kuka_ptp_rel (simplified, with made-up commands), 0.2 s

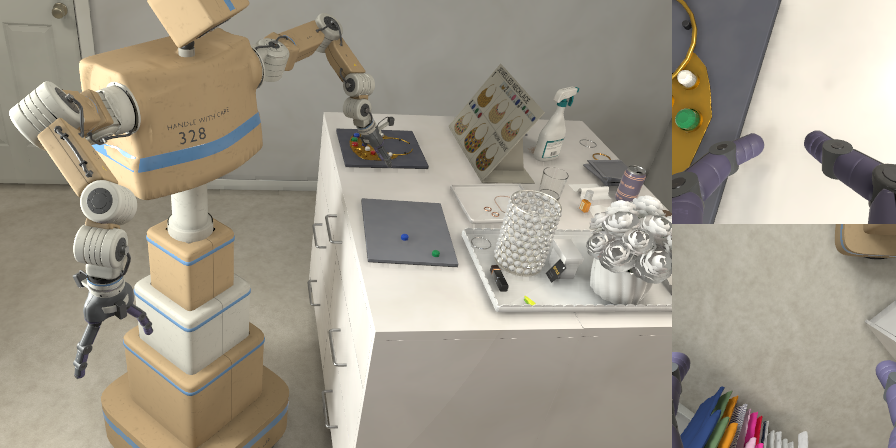R joints -47 138 11 79 -49 38 30, 405 -525 176, 0 0 -100, 0 100 0, 126, tips 0 -74 146, 0 74 147. L joints 72 104 -105 118 -45 -42 -115, 223 645 56, 26 48 -84, 88 -48 0, 28, tips 0 22 146, 0 -22 146. Torso joints 620. Base. Camera 1188 -994 1071, -47 68 -56, 78 62 9

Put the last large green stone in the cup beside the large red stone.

R: PTP_REL {A1 0.06, A2 -0.04, A3 -0.01, A4 0.07, A5 -0.01, A6 -0.04, A7 0.00}
L: PTP_REL {A1 0.06, A2 -5.47, A3 2.51, A4 -1.34, A5 -1.53, A6 0.32, A7 -1.82}
L: GRIP(28.0)
